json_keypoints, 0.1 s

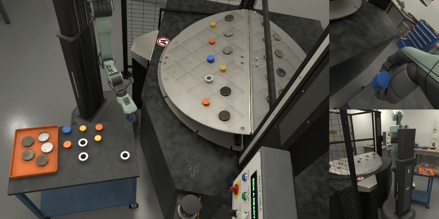R 403 -287 858, 2 -2 -100, 85 -53 2, 41, tips 19 25 149, 31 85 150, 8 86 149, -13 51 67. Base. Camera 842 -1142 2292, -15 56 -81, 92 39 9
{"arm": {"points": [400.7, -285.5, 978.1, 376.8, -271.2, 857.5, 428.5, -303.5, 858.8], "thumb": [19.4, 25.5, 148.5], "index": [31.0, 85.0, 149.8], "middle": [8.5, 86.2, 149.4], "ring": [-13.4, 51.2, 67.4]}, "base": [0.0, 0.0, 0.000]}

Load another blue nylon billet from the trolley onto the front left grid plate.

{"arm": {"points": [438.4, -255.5, 1000.4, 422.3, -246.4, 879.6, 463.2, -268.2, 881.4], "thumb": [22.6, 62.1, 136.6], "index": [28.5, 65.5, 144.8], "middle": [7.7, 66.3, 142.5], "ring": [-13.4, 51.3, 67.1]}, "base": [0.0, 0.1, 0.000]}
